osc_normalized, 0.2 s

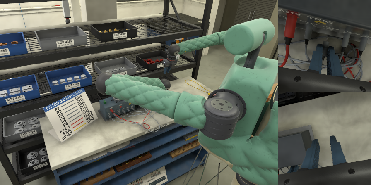R 655 -414 211, 24 -9 -97, -37 -93 -1, 23. L 603 -199 46, 32 -13 -94, -38 -93 0, 11. Camera -20 901 957, 49 -68 -55, -80 -60 3

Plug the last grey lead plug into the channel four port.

[0.000, -0.001, 0.000, 0.000, 0.000, 0.000, 0.59, 0.018, -0.009, -0.003, 0.000, 0.000, 0.000, 1.00]
